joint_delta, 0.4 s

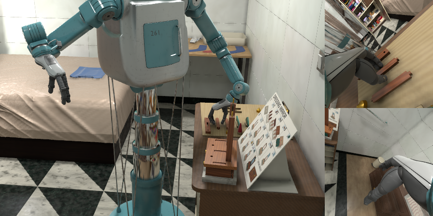R joints -43 33 72 123 76 -84 -21, 189 -540 395, -1 1 -100, 100 -1 -1, 96, tips 15 -12 123, 21 106 124, 4 106 125. L joints 1 44 -38 66 79 -73 -141, 159 363 27, 1 0 -100, 71 70 1, 29, tips 15 -25 125, 23 -68 126, 6 -69 126. Torso joints 553. Base. Camera 1310 -1065 832, -69 62 -38, 66 75 1

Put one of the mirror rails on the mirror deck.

Rt500500500i500500500 L500499500496500501497483t500491500i500509500m500509500 B500500500
